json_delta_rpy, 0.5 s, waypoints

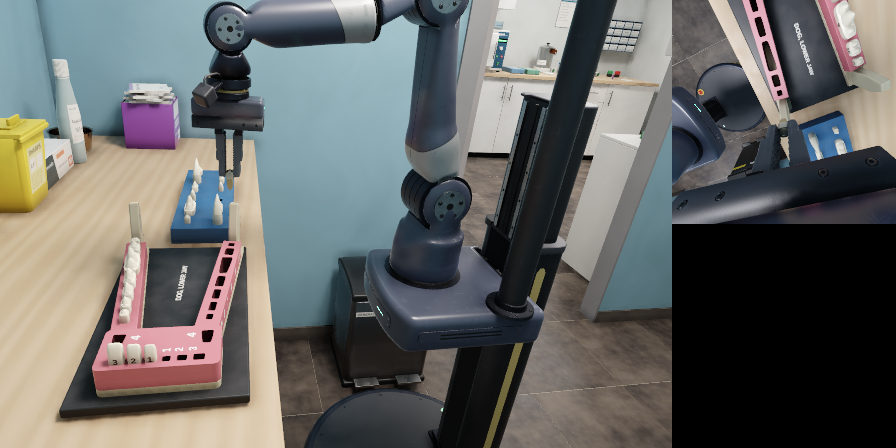R 462 32 193, 0 -1 -100, 99 -12 1, 13. Base. Camera 457 803 453, -22 -88 -42, -98 20 8

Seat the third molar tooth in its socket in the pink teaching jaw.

{"arm": {"position": {"x": -2.9, "y": 31.4, "z": -23.2}, "rotation": {"roll": 0.3, "pitch": 0.0, "yaw": -0.3}, "grip": 0.00}, "base": {"forward": -0.1, "left": 0.1, "turn_left": 0.0}}
